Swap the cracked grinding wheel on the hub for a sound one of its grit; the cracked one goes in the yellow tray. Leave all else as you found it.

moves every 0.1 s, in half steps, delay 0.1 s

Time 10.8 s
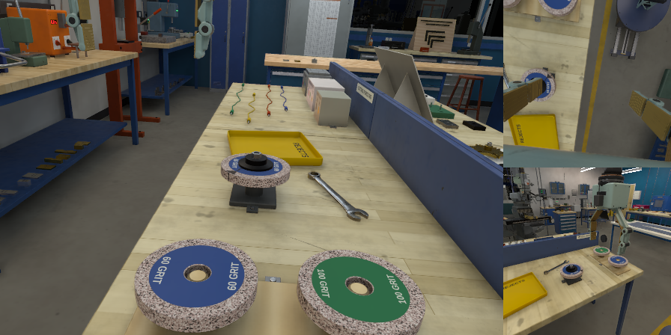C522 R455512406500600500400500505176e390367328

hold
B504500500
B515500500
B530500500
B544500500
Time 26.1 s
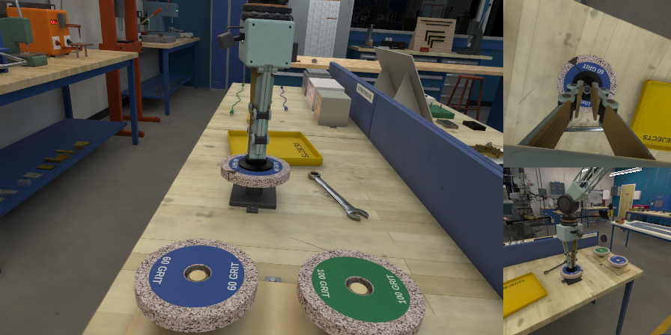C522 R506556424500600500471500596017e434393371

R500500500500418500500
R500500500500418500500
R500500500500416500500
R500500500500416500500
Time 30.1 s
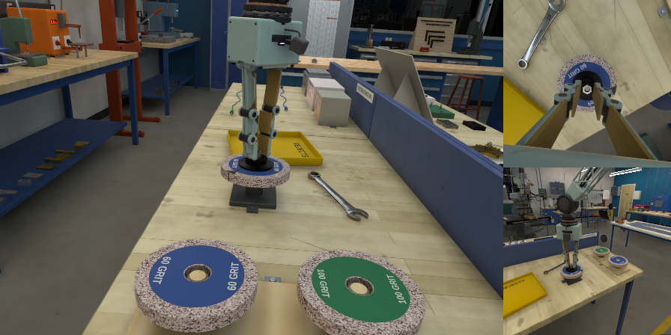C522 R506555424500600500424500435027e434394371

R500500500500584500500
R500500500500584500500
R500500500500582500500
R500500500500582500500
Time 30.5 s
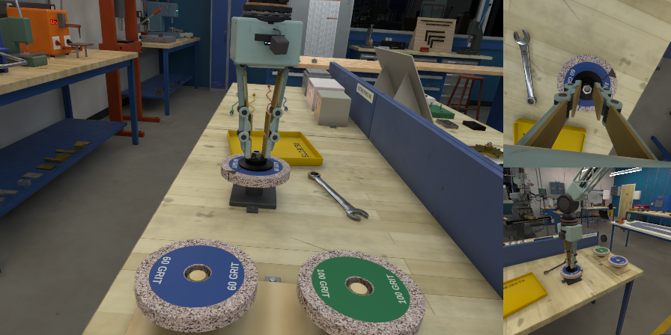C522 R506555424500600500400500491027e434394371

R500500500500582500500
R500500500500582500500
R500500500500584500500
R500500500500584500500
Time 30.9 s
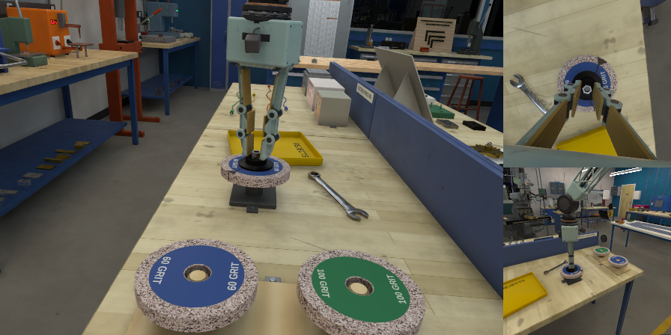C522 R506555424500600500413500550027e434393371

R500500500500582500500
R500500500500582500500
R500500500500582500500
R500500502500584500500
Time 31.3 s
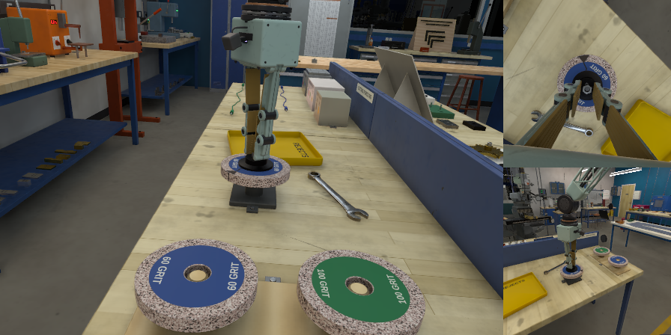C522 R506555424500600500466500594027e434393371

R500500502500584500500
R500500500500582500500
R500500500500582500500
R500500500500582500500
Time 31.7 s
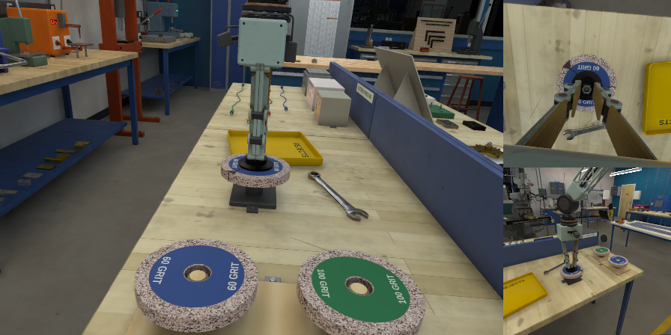C522 R506555424500600500519500598027e434393371

R500500500500584500500
R500500500500584500500
R500500500500584500500
R500500500500582500500
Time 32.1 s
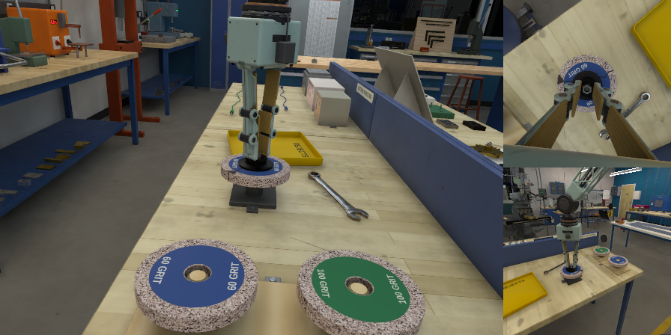C522 R506555424500600500572500569027e434393371

R500500500502582500500
R500500500502578500500
R500500500500570500500
R500500500500548500500
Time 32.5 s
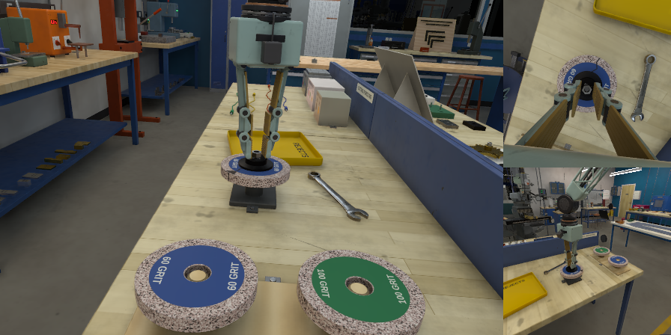C522 R506555424500600500599500516027e434393371

R500500500500522500500
hold
R500500500500498500473
hold
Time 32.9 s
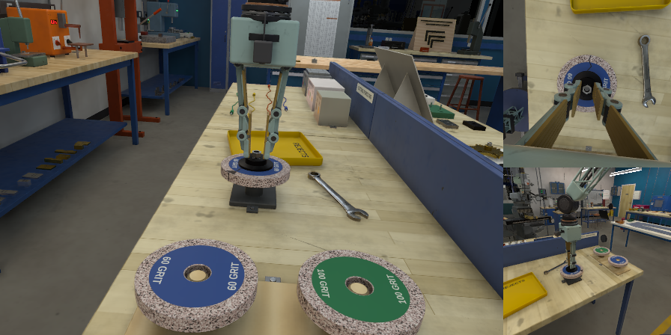C522 R506555424500600500600500493027e434393371

hold
hold
hold
hold
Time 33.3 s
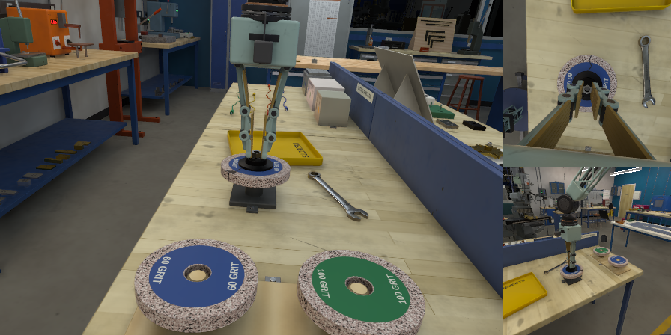C522 R506555424500600500600500494018e434393371

hold
hold
R500500500500466500500
R500500500500432500500
R500500500500418500500
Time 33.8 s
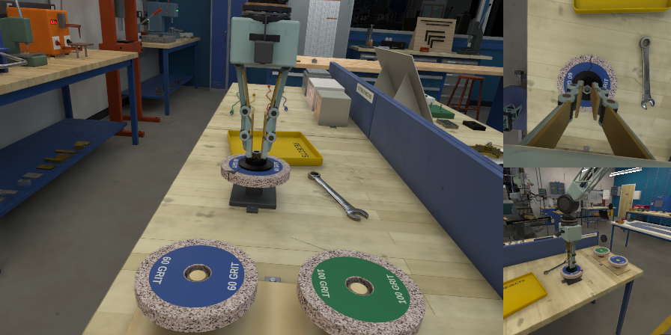C522 R506555424500600500599500511017e434393371

R500500500500418500500
R500500500500416500500
R500500500500416500500
R500500500500418500500
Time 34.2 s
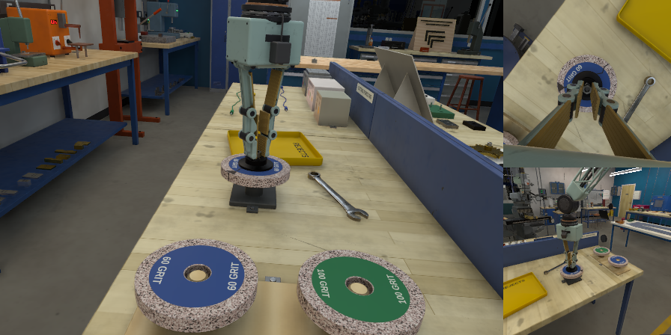C522 R506555424500600500580500560017e434393371

R500500500500418500500
R500502500500418500500
R500502500500418500500
R500502500500416500500
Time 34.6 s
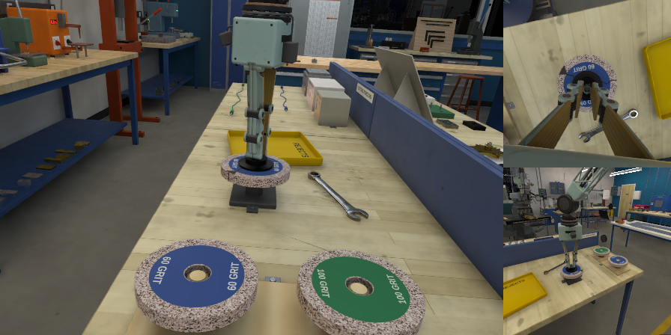C522 R506555424500600500530500595017e434393371

R500502500500416500500
R500502500500416500500
R500502500500418500500
R500502500500418500500
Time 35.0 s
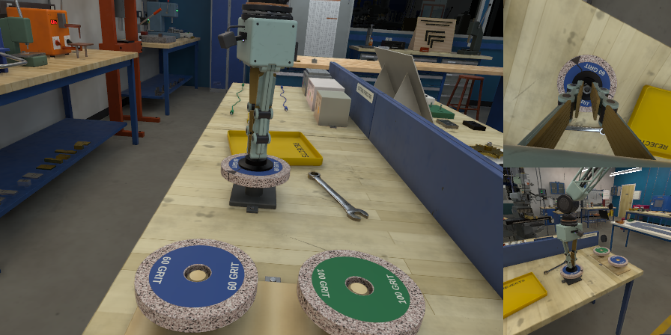C522 R506555424500600500469500595017e434394371

R500502500500418500500
R500502500500416500500
R500502500500416500500
R500502500500418500500
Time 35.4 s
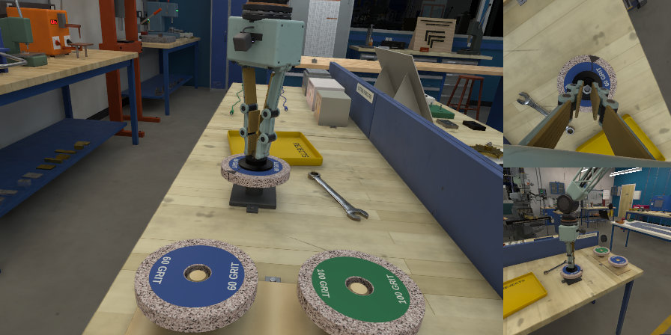C522 R506555424500600500420500560017e434394371

R500502500500418500500
R500502500500416500500
R500502500500416500500
R500502500500418500500
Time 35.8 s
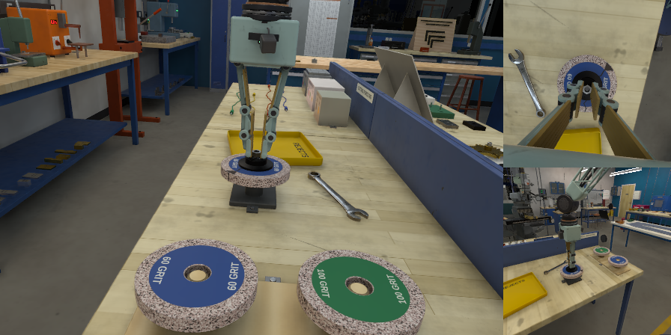C522 R506555424500600500400500502017e434394371

R500502500500418500500
R500502500500416500500
R500502500500416500500
R500504500500418500500
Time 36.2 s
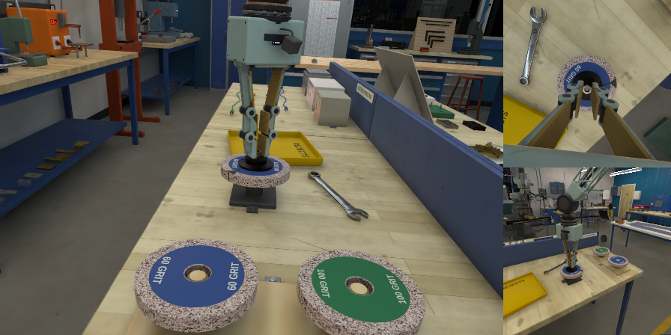C522 R506555424500600500417500444017e434393371

R500504500500418500500
R500504500500416500500
R500504500500416500500
R500504500500418500500
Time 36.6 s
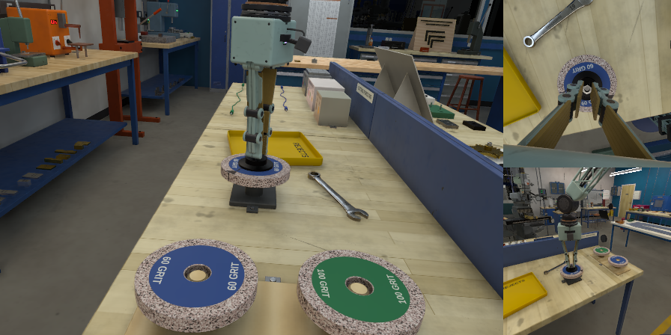C522 R506555424500600500465500406017e434393371

R500504500500418500500
R500504500500422500500
R500504500500430500500
R500504500500450500500
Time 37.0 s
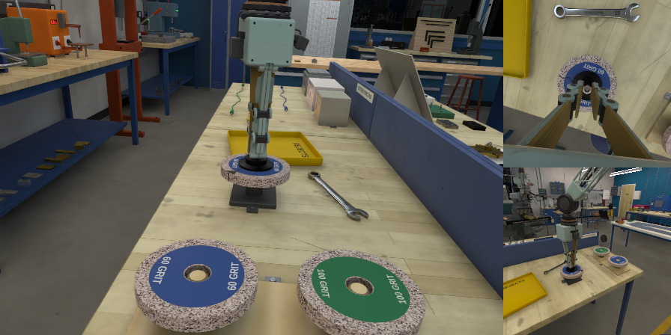C522 R506555424500600500524500403017e433393371

hold
R500504500500496500500
hold
R500504500500500500510
hold
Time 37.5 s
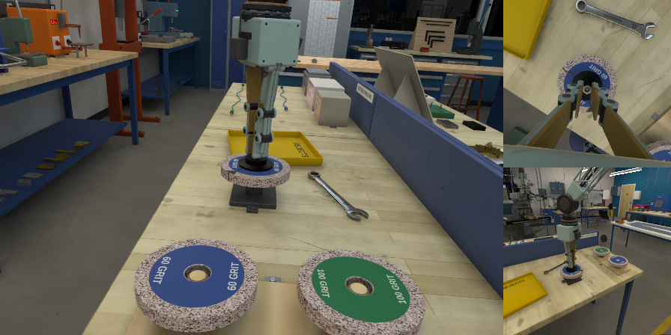C522 R506555424500600500545500411017e433393371

hold
hold
R500500500500502500500
R500498500500522500500
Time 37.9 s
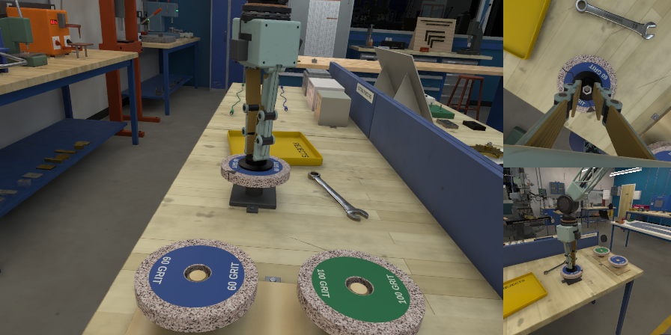C522 R506556424500600500545500411027e434393371

R500500500500556500500
R500500500500578500500
R500500500500584500500
R500500500500584500500
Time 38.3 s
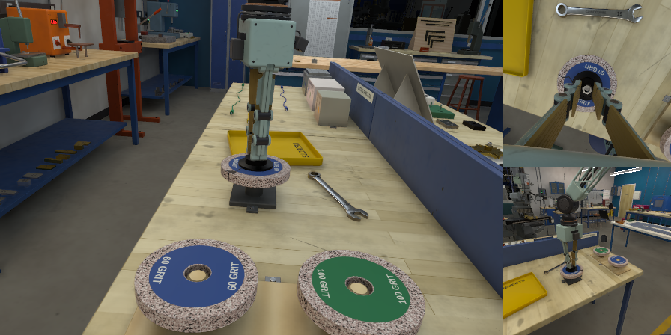C522 R506555424500600500505500400027e434393371

R500500500500582500500
R500500500500582500500
R500500500500584500500
R500500500500584500500
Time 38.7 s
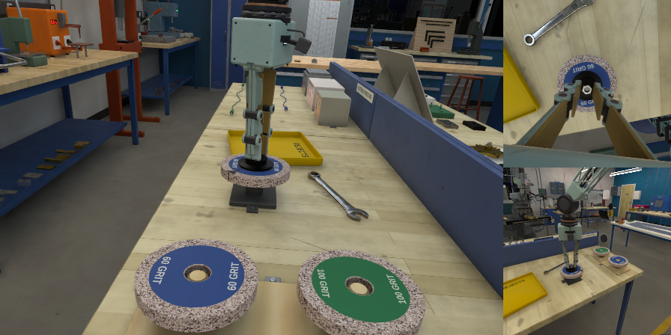C522 R506555424500600500453500412027e434393371

R500500500500582500500
R500500500500582500500
R500500502500582500500
R500500500500582500500
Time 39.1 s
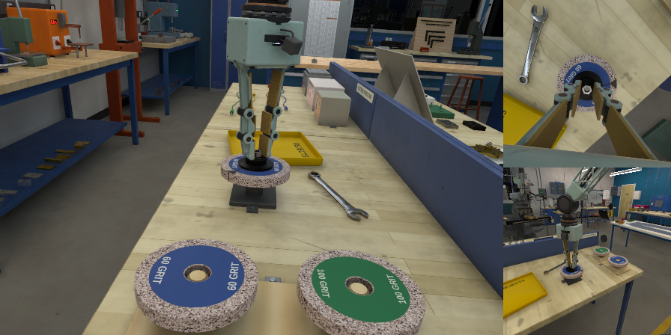C522 R506555424500600500410500455027e434393371

R500500500500584500500
R500500500500584500500
R500498500500582500500
R500498500500582500500
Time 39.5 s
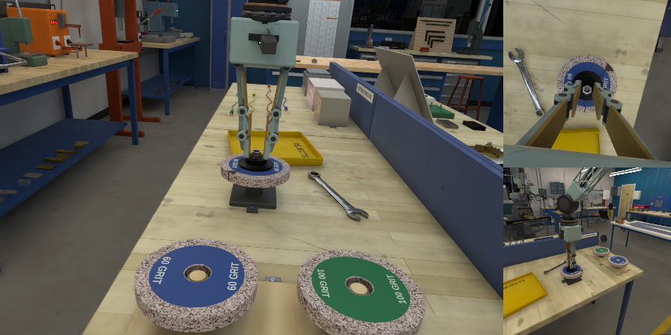C522 R506555424500600500401500516027e434394371

R500500500500584500500
R500500500500584500500
R500500500500582500500
R500500500500582500500
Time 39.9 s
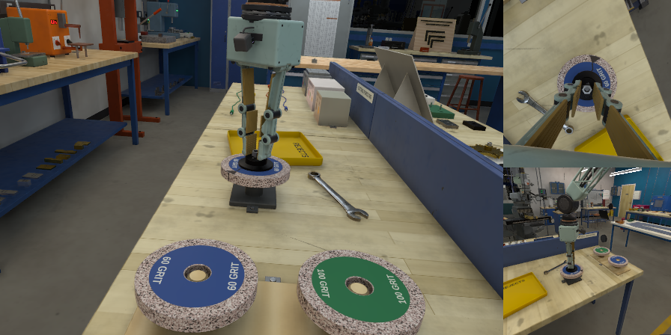C522 R506555424500600500429500570027e434393371

R500500500500582500500
R500500500500584500500
R500500500500584500500
R500500500500582500500
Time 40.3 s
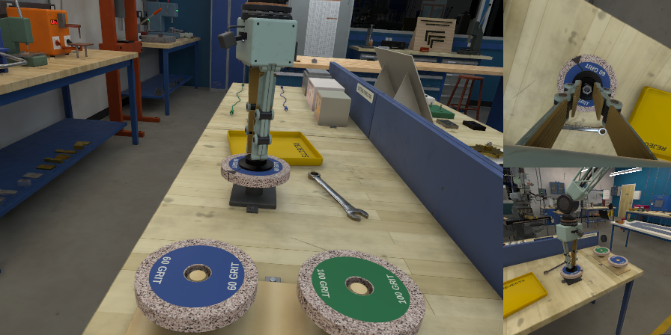C522 R506555424500600500490500600027e434393371

R500500500500582500500
R500498500500582500500
R500500500500582500500
R500500500500584500500
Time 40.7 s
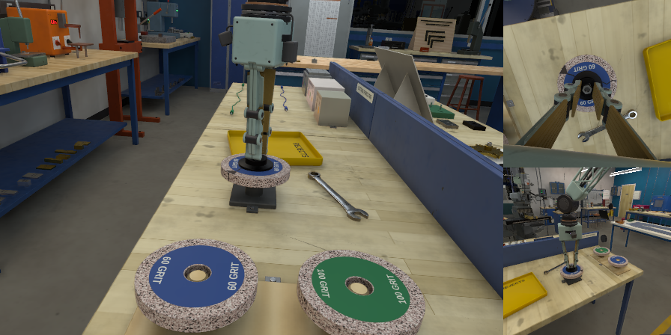C522 R506555424500600500549500587027e434393371

R500500500500584500500
R500500500500584500500
R500500500500582500500
R500500500500580500500
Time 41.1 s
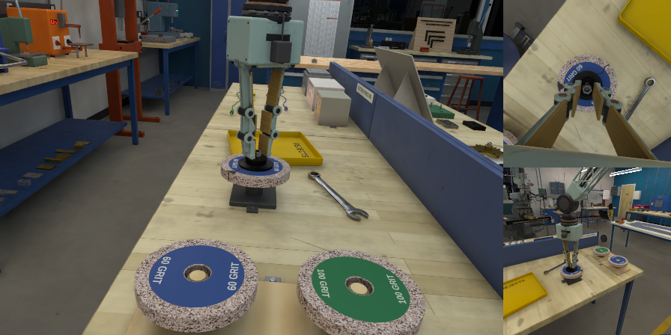C522 R506555424500600500587500549027e434393371

R500500500500574500500
R500500500500558500500
R500500500500530500500
hold
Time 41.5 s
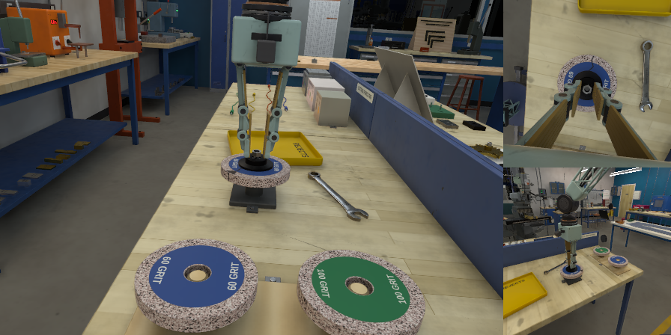C522 R506555424500600500600500498027e434393371

R500500500500500500500
R500500500500500500473
hold
hold
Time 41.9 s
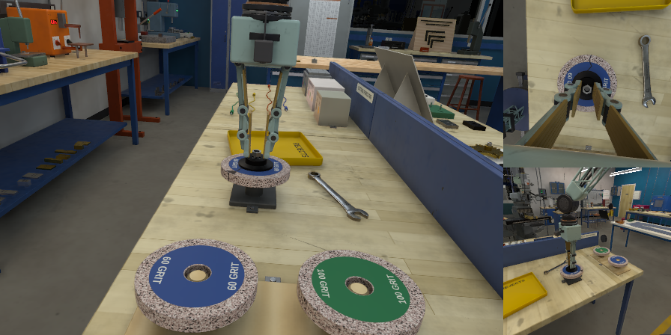C522 R506555424500600500600500494022e434393371

hold
hold
hold
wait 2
R500500500500466500500
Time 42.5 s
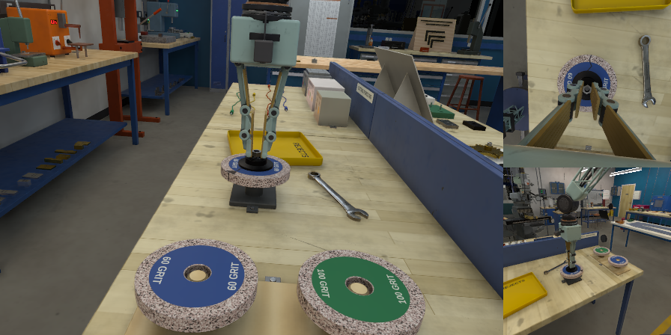C522 R506555424500600500600500494017e434393371

R500500500500432500500
R500500500500416500500
R500500500500416500500
R500500500500418500500
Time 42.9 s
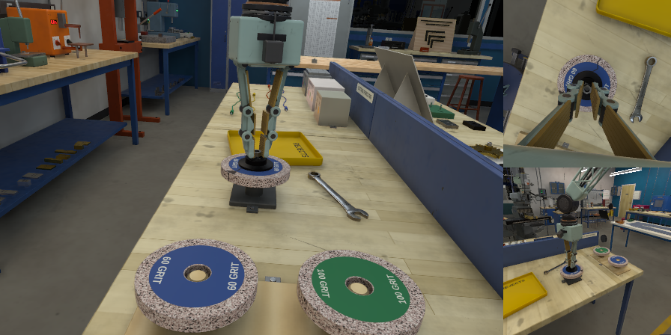C522 R506555424500600500591500541017e434393371

R500500500500418500500
R500500500500418500500
R500500500500418500500
R500500500500416500500
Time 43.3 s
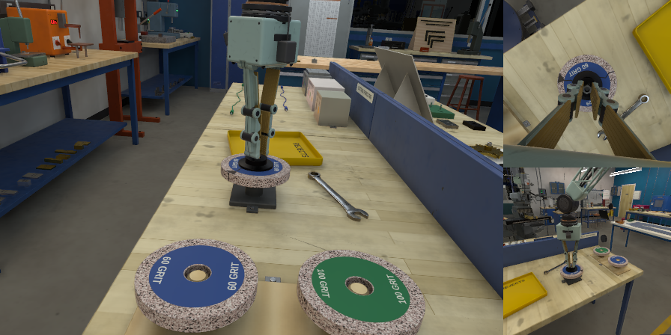C522 R506555424500600500551500586017e434393371

R500500500500416500500
R500500500500416500500
R500502500500418500500
R500502500500418500500
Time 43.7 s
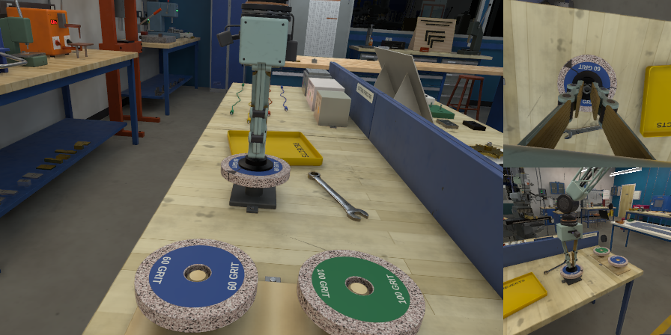C522 R506555424500600500499500600017e433393371

R500502500500418500500
R500502500500416500500
R500502500500416500500
R500502500500416500500
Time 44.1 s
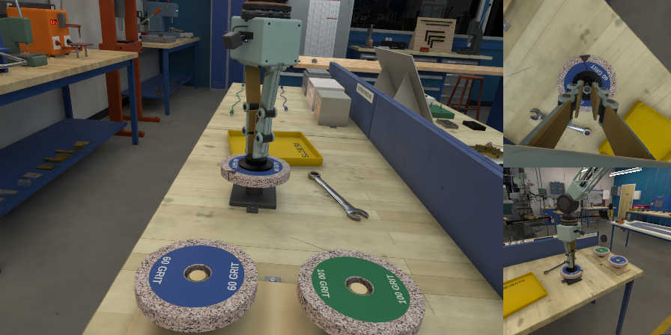C522 R506555424500600500442500581017e433393371

R500502500500418500500
R500502500500418500500
R500502500500418500500
R500502500500416500500
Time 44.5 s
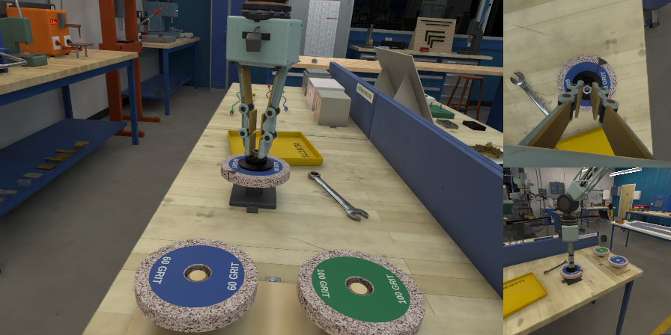C522 R506555424500600500403500526017e433393371

R500502500500416500500
R500502500500416500500
R500502500500418500500
R500502500498418500500
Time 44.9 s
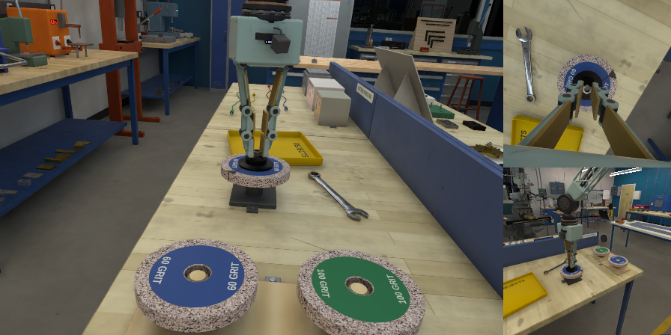C522 R506555424500600500404500472017e433393371

R500502500500416500500
R500502500500416500500
R500504500500418500500
R500504500500418500500
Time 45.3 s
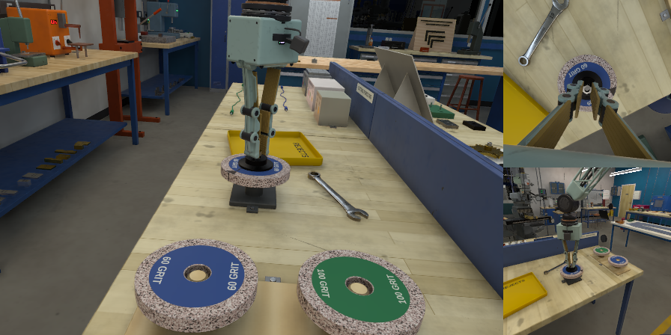C522 R506555424500600500444500417017e433393371

R500504500500416500500
R500504500498416500500
R500504500500418500500
R500504500500424500500
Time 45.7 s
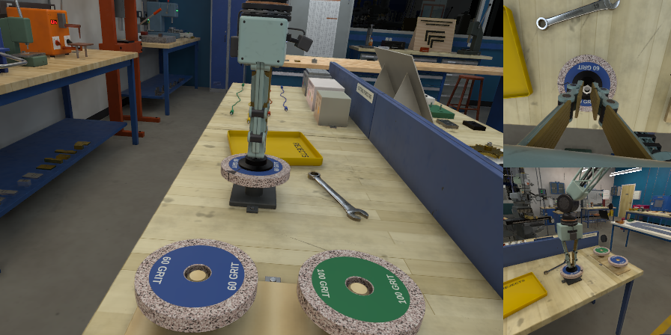C522 R506555424500600500503500400017e434393371

R500504500500430500500
R500504500500450500500
hold
hold
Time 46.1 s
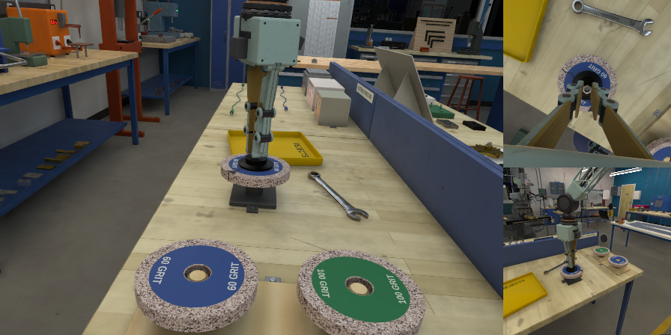C522 R506555424500600500543500410017e434393371

R500504500500500500510
hold
hold
hold
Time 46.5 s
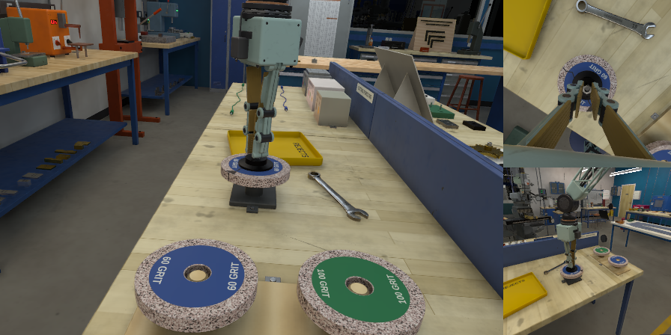C522 R506555424500600500545500411020e434393371

hold
R500500500500522500500
R500500500500556500500
R500500500500578500500
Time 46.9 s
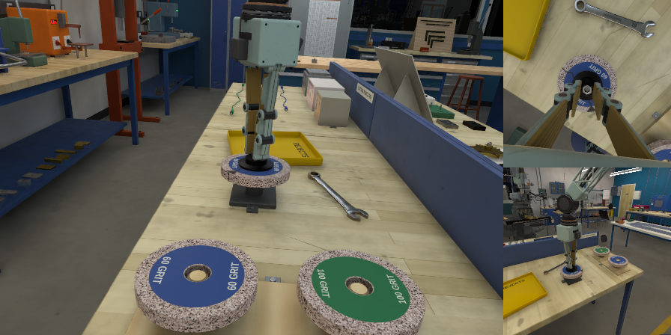C522 R506555424500600500540500408027e434393371

R500498500500584500500
R500500500500582500500
R500500500500582500500
R500500500500584500500
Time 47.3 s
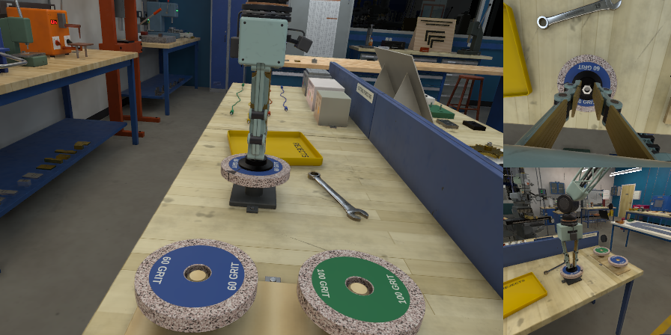C522 R506555424500600500482500402027e434393371

R500500500500584500500
R500500500500582500500
R500500500500582500500
R500498500500584500500
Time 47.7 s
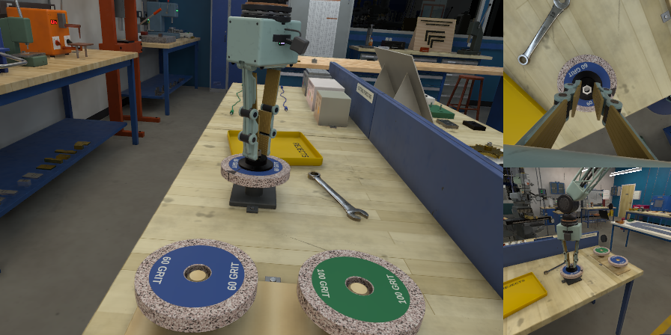C522 R506555424500600500428500430027e434393371

R500498500500584500500
R500500500500582500500
R500500500500582500500
R500500500500582500500
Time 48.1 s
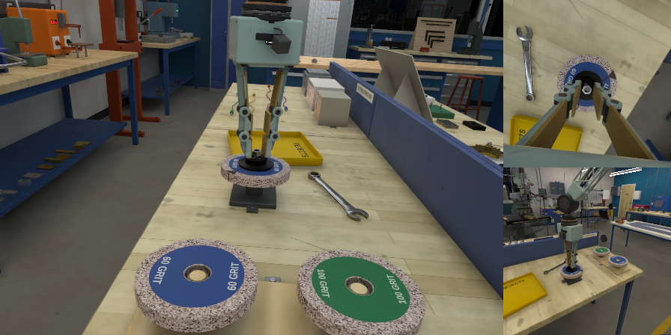C522 R506555424500600500400500492027e433393371

R500500500500584500500
R500500502500584500500
R500500502500582502500
R500500500500582502500
